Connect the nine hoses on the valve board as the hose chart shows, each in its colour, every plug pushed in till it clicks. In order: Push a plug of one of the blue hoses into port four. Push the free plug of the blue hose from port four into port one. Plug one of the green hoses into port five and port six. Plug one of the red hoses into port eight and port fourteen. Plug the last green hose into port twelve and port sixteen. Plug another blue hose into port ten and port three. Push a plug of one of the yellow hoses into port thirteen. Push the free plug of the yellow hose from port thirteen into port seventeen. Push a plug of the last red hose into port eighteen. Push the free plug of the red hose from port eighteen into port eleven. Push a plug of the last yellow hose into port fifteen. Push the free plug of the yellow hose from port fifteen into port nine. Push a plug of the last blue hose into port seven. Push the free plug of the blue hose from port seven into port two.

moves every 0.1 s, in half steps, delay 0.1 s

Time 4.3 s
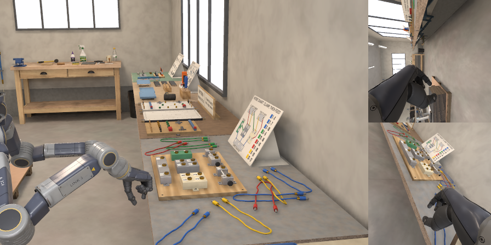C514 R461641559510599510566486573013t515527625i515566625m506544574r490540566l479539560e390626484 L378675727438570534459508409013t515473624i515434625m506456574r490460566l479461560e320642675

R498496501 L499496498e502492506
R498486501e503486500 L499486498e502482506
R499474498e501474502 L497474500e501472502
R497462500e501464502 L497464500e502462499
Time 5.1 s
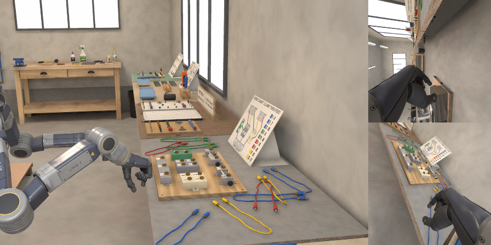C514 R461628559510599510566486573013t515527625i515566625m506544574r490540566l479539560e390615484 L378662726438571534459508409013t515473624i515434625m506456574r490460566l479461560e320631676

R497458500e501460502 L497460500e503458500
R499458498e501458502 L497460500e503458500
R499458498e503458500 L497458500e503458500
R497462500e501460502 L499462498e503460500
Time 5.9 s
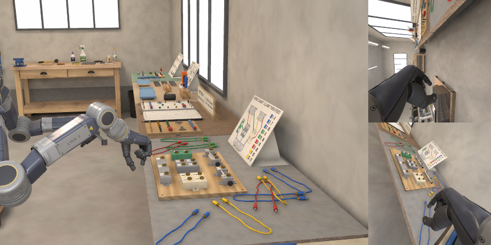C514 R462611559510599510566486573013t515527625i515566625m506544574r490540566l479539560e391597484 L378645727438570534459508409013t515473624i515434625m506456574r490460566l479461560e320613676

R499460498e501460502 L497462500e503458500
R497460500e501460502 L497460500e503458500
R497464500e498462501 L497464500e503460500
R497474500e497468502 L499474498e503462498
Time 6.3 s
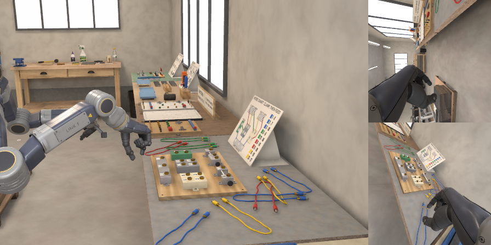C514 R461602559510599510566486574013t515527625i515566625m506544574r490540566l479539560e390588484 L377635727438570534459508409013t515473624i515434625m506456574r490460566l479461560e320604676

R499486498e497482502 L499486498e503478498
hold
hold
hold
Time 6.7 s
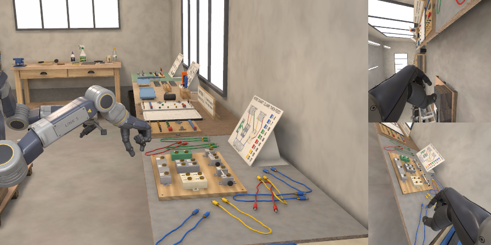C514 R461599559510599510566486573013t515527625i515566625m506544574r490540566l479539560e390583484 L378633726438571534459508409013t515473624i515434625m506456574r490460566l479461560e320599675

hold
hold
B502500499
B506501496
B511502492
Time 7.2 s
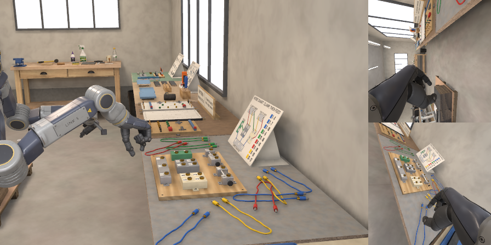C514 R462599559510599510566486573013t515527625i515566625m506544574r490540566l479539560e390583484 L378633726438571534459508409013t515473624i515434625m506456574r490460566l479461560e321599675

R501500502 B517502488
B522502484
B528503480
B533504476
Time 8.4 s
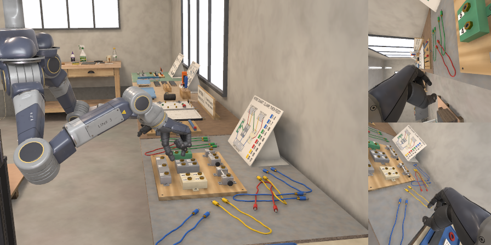C514 R494599546512599508581486558013t515527625i515566625m506544574r490540566l479539560e409583488 L448633728447571547441508420013t515473624i515434625m506456574r490460566l479461560e386599690

B558506458
B559506457
B559506458
B558506458
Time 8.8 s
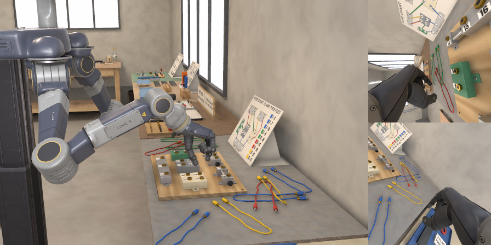C514 R514599533512599506588486545013t515527625i515566625m506544574r490540566l479539560e420583488 L495633720454571554430508429013t515473624i515434625m506456574r490460566l479461560e423599692

B556505459
B555505460
B553505462
B550505464
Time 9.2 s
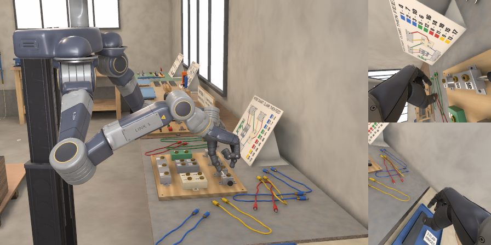C514 R530599520513599504593486534013t515527625i515566625m506544574r490540566l479539560e431583487 L535633707461570559421508439013t515473624i515434625m506456574r490460566l479461560e460599688

B546505467
B542505469
B539504472
B534504475
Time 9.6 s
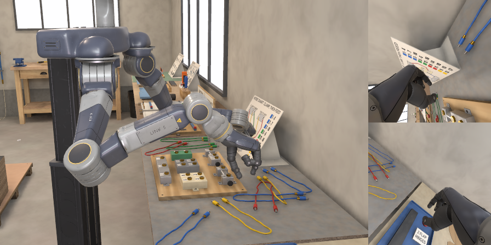C514 R542599507513599503596486524013t515527625i515566625m506544574r490540566l479539560e440583485 L566633693467570563415508448013t515473624i515434625m506456574r490460566l479461560e490599682

B529504479
B524503482
B520502486
B514502490
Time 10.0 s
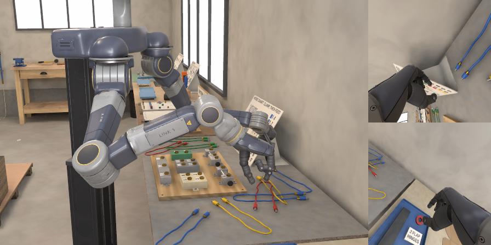C514 R549599498514599502598486517013t515527625i515566625m506544574r490540566l479539560e445583483 L586633682472570565412508453013t515473624i515434625m506456574r490460566l479461560e509599677

B508501494
hold
hold
hold
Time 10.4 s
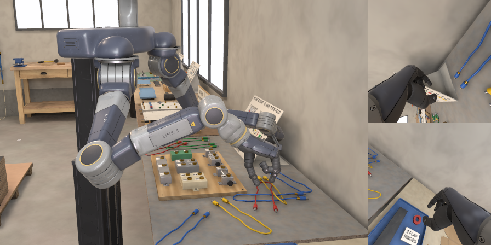C514 R551599495514599502598486515013t515527625i515566625m506544574r490540566l479539560e447583483 L592633678473570566411508455013t515473624i515434625m506456574r490460566l479461560e514599675

hold
hold
hold
hold
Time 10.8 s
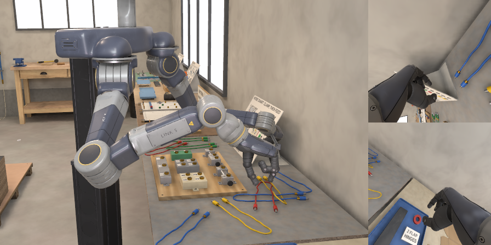C514 R550599496514599502598486515013t515527625i515566625m506544574r490540566l479539560e447583483 L591633678473571566411508455013t515473624i515434625m506456574r490460566l479461560e514599674

hold
hold
hold
R500518503 L498518501
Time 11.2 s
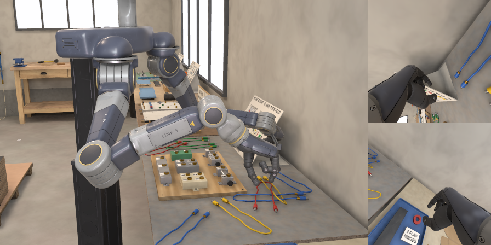C514 R550599495514599502598486515013t515527625i515566625m506544574r490540566l479539560e447583483 L591633678473570566411508455013t515473624i515434625m506456574r490460566l479461560e514599674

R504540502 L501540502
R507566502 L502566503
R506582505 L502582503
R504570505e493528525 L501572502
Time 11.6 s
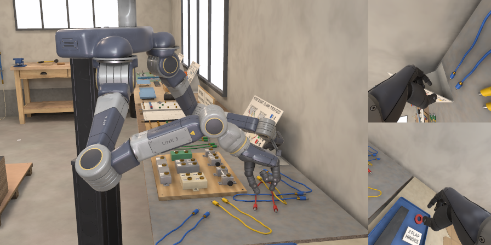C514 R551608496514599502598486515013t515527625i515566625m506544574r490540566l479539560e447588486 L592642678473570566411508455013t515473624i515434625m506456574r490460566l479461560e514600673

R502548503e495514514 L500548503
R500524500 L498522501
L497506500
hold
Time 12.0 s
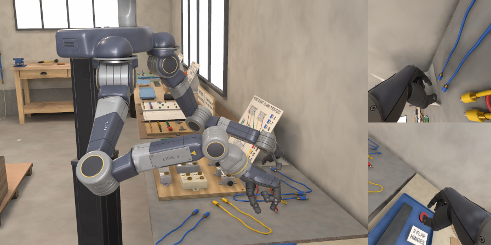C514 R553619496514599502598486515013t515527625i515566625m506544574r490540566l479539560e445592490 L592653679473570566411508455013t515473624i515434625m506456574r490460566l479461560e514601670

R498498501500498500500
hold
hold
L498518501
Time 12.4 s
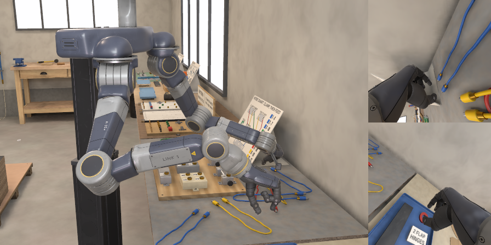C514 R553619496514599502598486516013t515527625i515566625m506544574r490540566l479539560e445592490 L592653679473570566411508455013t515473624i515434625m506456574r490460566l479461560e514601670

L498538501
L498542501
L498538501t500495500i500504500
L498534501t500494500
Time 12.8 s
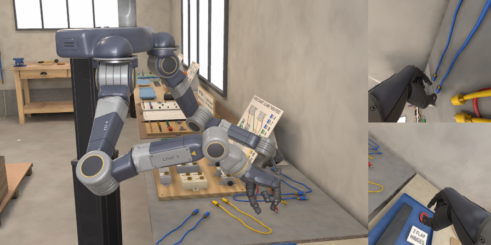C514 R553619496514599502598486516013t515527625i515566625m506544574r490540566l479539560e445592490 L592660679473570566411508455013t515473624i515434625m506456574r490460566l479461560e515602668

L497526500i501505500
L498514501t500496500i501505500
L497508502t503496500i500505500
Lt504495500i501505500
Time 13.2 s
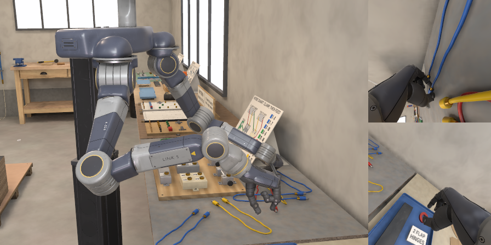C514 R552619496514599502598486516013t515527625i515566625m506544574r490540566l479539560e445592490 L592665678473570566411508455006t511468624i515438626m506456574r490460566l479461560e516602666

Lt504494500i501507500
Lt503499500i501508499
L495506504t504487496i502514495m500500499r500500499l500500499
L495496504t506474490i505526488m500500497r500500497l500500497
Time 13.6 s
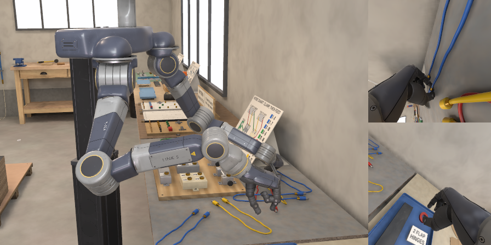C514 R552619496514599502598486516013t515527625i515566625m506544574r490540566l479539560e445592490 L593665678474570566411509456003t512467625i515440627m506456574r490460566l479461560e516602666

R496496505 L494484502t507464483i507534481l501500497e495498514
R487488509500492500500 L496468501496504498500t506468485i506530484m500500497r500500497e487500522
R477480517500482500500 L496456501489508495500t505475490i504522490m500500497r500500497l501499497
R464466529502472499500 L488438497478516494500t504483494i502514494m500500497
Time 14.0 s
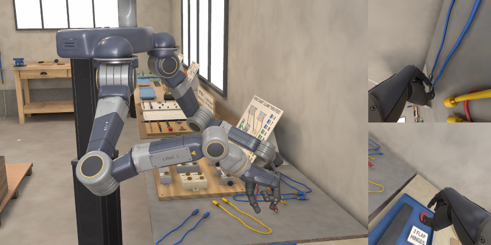C514 R552619497513599502597486518013t515527625i515566625m506544574r490540566l479539560e445592490 L592661678475571565410508456001t512465624i516443626m506456571r490460563l479461557e514602669

R454458536500464500500 L484418495470522490500i502515494m500500497r500500497
R459462532500468500500 L478404491462528488500t504482494i503518493m500500497r500499497l500500498e417516529
R471472524500478500500 L478398487455534489500t504479492i504521491m500500497l500500498e422512522
R484486512500488500500 L475400483451536491500t504476490i504525489m500500497r500499497l500500498e439506518
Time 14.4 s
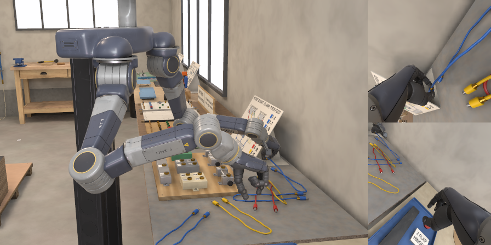C514 R544611504513599505591486540013t515527625i515566625m506544574r490540566l479539560e441589488 L590645676489586551405506470001t513465624i516441626m506456568r490460560l479460554e498606676

R494496505 L474404482451534494500t505473488i503528486m500500497l500499498e458498521
L473410480450534497500t507470486i503530484m500500497r500499498e476488528
L473418480450536499500t509467484i504533482m500499498e490480537
L477426482452534503500r500499499l500499499e502476540
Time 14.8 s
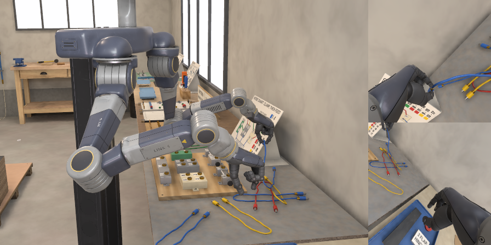C514 R542609505513599506588486545013t515527625i515566625m506544574r490540566l479539560e441588487 L585625671503598517400504494000t510464623i518442626m506456564r490459557l478459552e487606680

L480434483456528505500t510467484r499498499e511474539
L482448486469520505500
L488464491481514504500
L495480494t510473488i505527487m500500499
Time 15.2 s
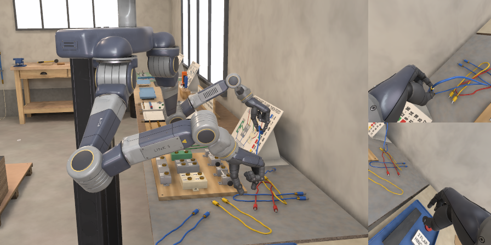C514 R542609505512599506588486545013t515527625i515566625m506544574r490540566l479539560e441588487 L580611666502599487401504514000t510464624i517442625m506455563r490457556l478458551e488601688

Lt509481493i503519492
L497498500t509485495i502515494
hold
Lt505484494
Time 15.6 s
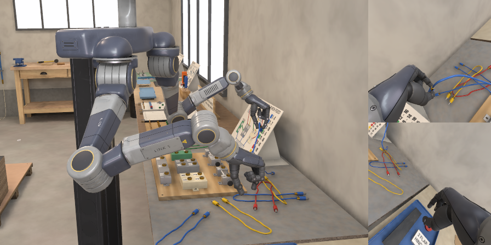C514 R542609505512599506588486545013t515527625i515566625m506544574r490540566l479539560e441588487 L580608665500599483402503517002t513465624i517441626m506455562r490457556l478458551e489600689

hold
Lt500484494
B498501501
B491503504
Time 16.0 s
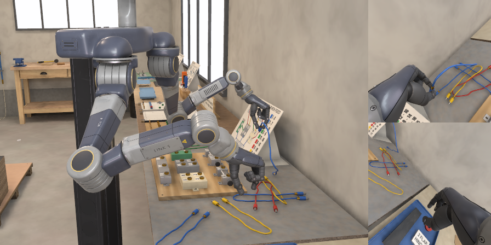C514 R542609505512599506588486545013t515527625i515566625m506544574r490540566l479539560e441588487 L580608665500599483402503517002t516465624i516441626m506455562r490457556l478458551e489600689

R497498502 B480506509
B468510514
B458513518
Lt500484495i503517494m500500501 B450515521
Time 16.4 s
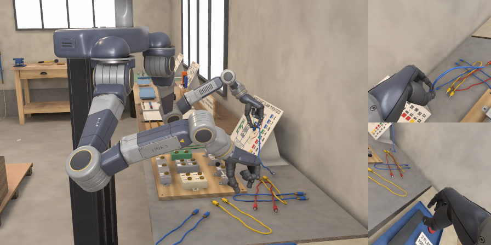C514 R538610512512599507587486547013t515527625i515566625m506544574r490540566l479539560e436588492 L572609672500599483401503515002t515465624i516441626m506455562r490457556l478458551e479600695

B445517524
B441518526
B439518527
B439518527
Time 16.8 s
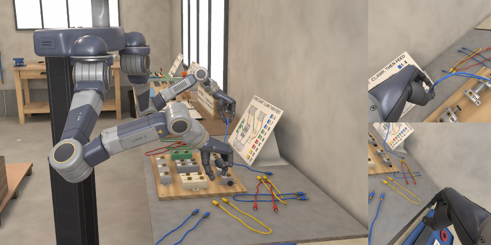C514 R522609533512599507584486553013t515527625i515566625m506544574r490540566l479539560e423588505 L544608696502599483400503507002t513465624i516441626m506455563r490457556l478458551e451600710

B442517526
B447516524
B453514521
B462512517
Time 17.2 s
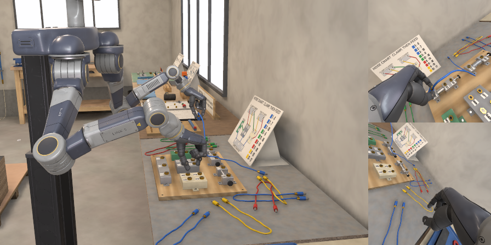C514 R504609554511599508579486560013t515527625i515566625m506544574r490540566l479539560e408588518 L513608718503598483400503499002t513465624i516441626m506455563r490457556l478458551e420600725

B472509512
B482506508
hold
hold
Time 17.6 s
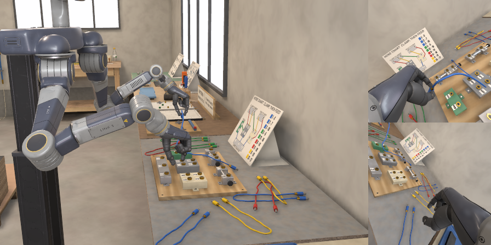C514 R493609564511599508576486563013t515527625i515566625m506544574r490540566l479539560e400588524 L496608728504598483400504495002t513465624i516441626m506455563r490457556l478458551e403600731

hold
hold
hold
hold
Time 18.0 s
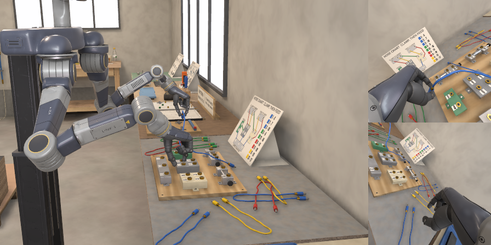C514 R495610563511599509577486563013t515527625i515566625m506544574r490540566l479539560e400588524 L497609728504599483400503495002t513465624i516441626m506455563r490457556l478458551e403600731

hold
hold
hold
hold
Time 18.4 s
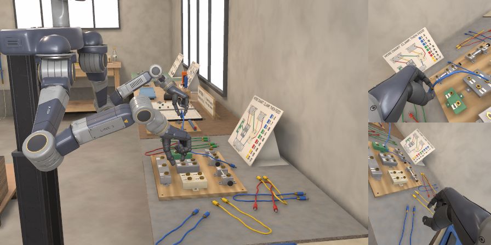C514 R494609564511599509576486563013t515527625i515566625m506544574r490540566l479539560e400588524 L496608728504599483400503495002t513465624i516441626m506455563r490457556l478458551e403600731

hold
L496498501
hold
hold
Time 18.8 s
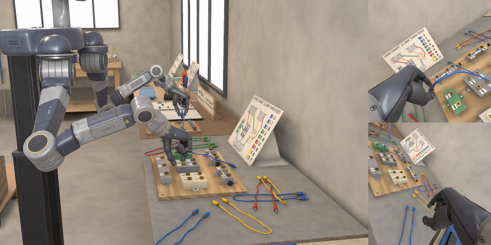C514 R494609564511599509576486563013t515527625i515566625m506544574r490540566l479539560e400588524 L497608728504599483400503495002t513465624i516441626m506455563r490457556l478458551e403600731

hold
hold
hold
R488508504500494500500 L495506496493506500500
R479520508500488500500 L492518493481512501500
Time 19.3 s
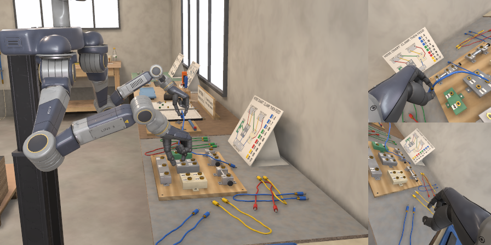C514 R494609564511599509576486563013t515527625i515566625m506544574r490540566l479539560e400588524 L496608728504599483400503495002t513465624i516441626m506455563r490457556l478458551e403600731

R468532514500480500500 L489534488468520506500
R460540517500476500500 L487550482457528509500
R465536516500480500500 L485564476449532512500
R475524511500486500500 L485576473447532516500
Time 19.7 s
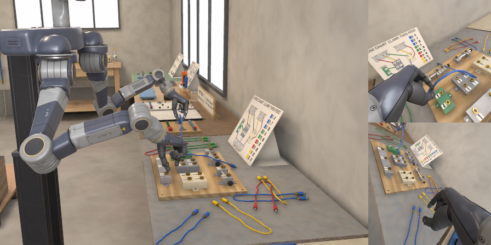C514 R488616566510599510567486573013t515527625i515566625m506544574r490540566l479539560e396592527 L494616724495592462401499510002t513465624i516441626m506455563r490457556l478458551e403601730

R486512505 L488584477453530517500t502482494i503518493
L490584480459524515500t502479492i503522491
L493568488474516512500t503476490i504525489
L494546495488508507500t504473488i505528487
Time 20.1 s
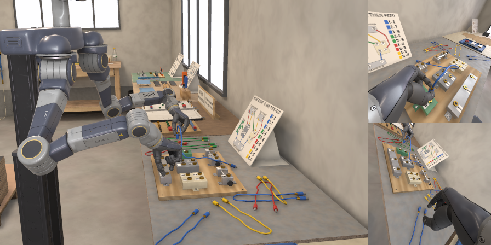C514 R485619568509599510562486577013t515527625i515566625m506544574r490540566l479539560e393593528 L491633718473571435406495533002t512465624i516441626m506455563r490457556l478458551e411600730

L493522498495504504500t506470486i506531484e510494507
L496506498t505477491i503524489m500500499
Lt505486496i502516494
Lt506486495
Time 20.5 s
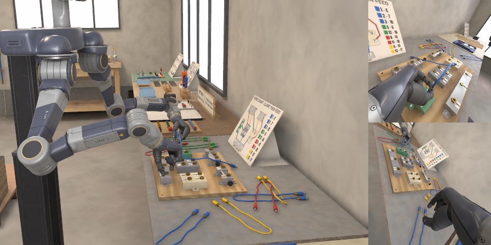C514 R485619568509599510563486577013t515527625i515566625m506544574r490540566l479539560e393593528 L490639717468566432408494538001t510464623i516442626m506455563r490457556l478458551e414599732

Lt506485495
hold
hold
hold
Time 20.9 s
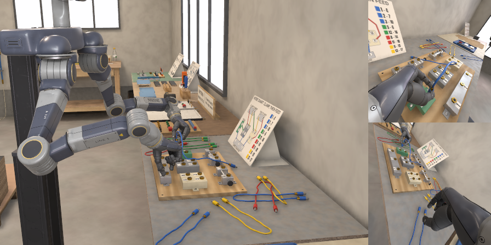C514 R485619568509599510563486577013t515527625i515566625m506544574r490540566l479539560e394593528 L490639717468566432408494538002t512465624i516441626m506455562r490457556l478458551e414599732

L497506500
L497512500t503486496i502513496m500500501
L497514500t503488496i502512496
L496514501
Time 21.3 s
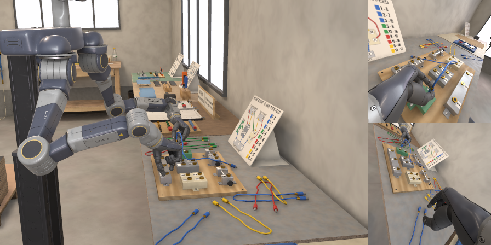C514 R485619568509599510563486577013t515527625i515566625m506544574r490540566l479539560e394593528 L490641717468566432408494538002t512465624i516441626m506455562r490457556l478458551e414599731

L496514501t502489497i502512496
L497512500t502490497i502511496
L499510498
L499510498t501490497
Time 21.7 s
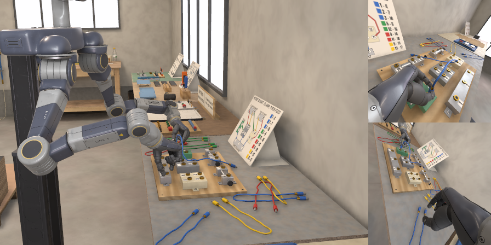C514 R485619568509599510563486577013t515527625i515566625m506544574r490540566l479539560e394593528 L490644717468566432408494538003t513466624i516441626m506455563r490457556l478458551e415599731

L497510500i501510497
L496510501t501488496i501512496
Lt501486495i502513495
L497506500500500500500t501484495i502516494
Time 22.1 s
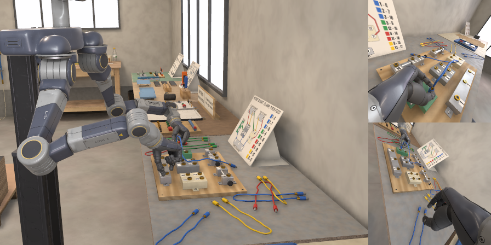C514 R485619568509599511563486577013t515527625i515566625m506544574r490540566l479539560e394593528 L490645717468566432407494538003t513466624i516441626m506455563r490457556l478458551e415599731

Lt502483494i503518493
Lt502481493i503519493
Lt502480492i504520492
Lt502476491i504523490
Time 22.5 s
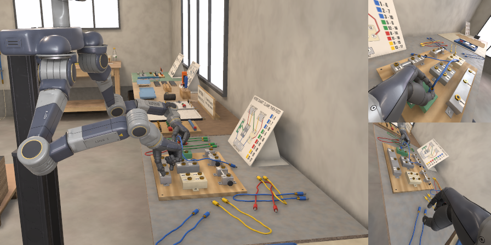C514 R485619568509599511563486577013t515527625i515566625m506544574r490540566l479539560e394593528 L490645717468566432407494537002t513465624i516442625m506455563r490457556l478458551e415599730

L497502500t504468485i505531483
Lt504467484i504533482
L497506500
L496512501
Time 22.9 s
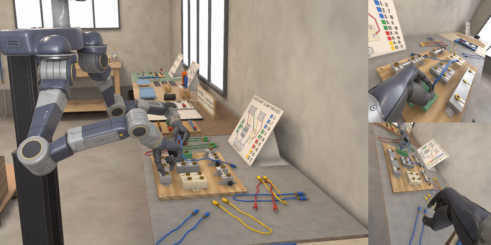C514 R485619568509599511563486577013t515527625i515566625m506544574r490540566l479539560e394593528 L490646717468566432407494537001t512465624i516442625m506455563r490457556l478458551e415599731

L497518502
L497520502
L496518501
Lt506467484
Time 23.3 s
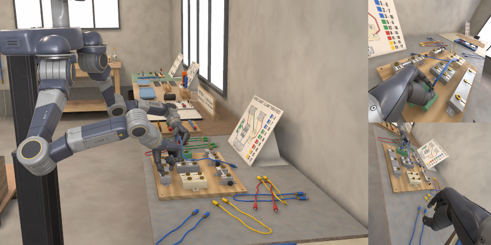C514 R485619568509599511563486577013t515527625i515566625m506544574r490540566l479539560e394593528 L490646718469566431407495537001t514464624i517442625m506455563r490457556l478458551e416599731

hold
hold
hold
hold
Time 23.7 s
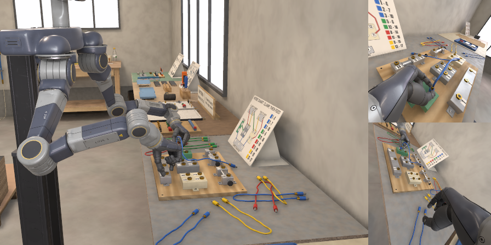C514 R485620568509599511563486577013t515527625i515566625m506544574r490540566l479539560e394593528 L490647718468566431407495537001t514465624i517442625m506455563r490457556l478458551e416599730

L496502498509500496500t503476490i504524489
L498494497517500493500t501493498i501507498
L496492495525500489500t500501500i500499500
L495492494531500488500t501502500i500498500
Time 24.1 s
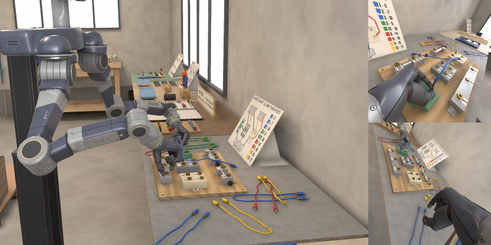C514 R485619568509599511563486577013t515527625i515566625m506544574r490540566l479539560e394593528 L490647717470571436407495537002t514465624i516442625m506455563r490457556l478458551e414600729

L494484492535500484500t501503500i500497500e457514482
L494476492540500480500
L494476492545500480500
L494480492545500480500m500502503r500502504l500501503
